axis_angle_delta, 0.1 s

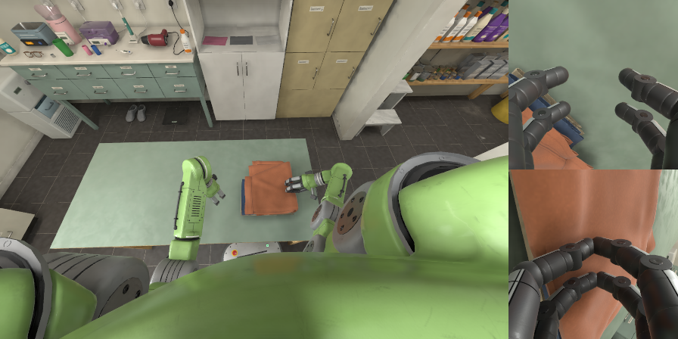R 364 -244 59, 14 77 -62, 11 61 79, 0, tips 18 -4 145, 18 5 146, -18 8 145, -18 -2 145. L 374 120 132, 0 1 -100, 77 63 0, 44, tips 18 30 147, 18 -30 147, -18 -30 146, -18 30 146. Base. Head -12 63. Camera 93 -14 872, 45 -9 -89, -20 -98 0

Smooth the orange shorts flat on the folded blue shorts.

right position: 0.0 0.1 0.7; rotation: 0.97 0.17 0.18 0.1; thumb: 0.0 2.7 -1.7; index: 0.0 -3.9 -2.9; middle: 0.0 -3.8 -2.6; ring: 0.0 3.6 -2.7
left position: 0.0 0.0 0.0; thumb: 0.0 0.0 0.0; index: 0.0 -0.1 0.0; middle: 0.0 0.0 0.0; ring: 0.0 0.0 0.0
base: 0.0 0.0 0.0
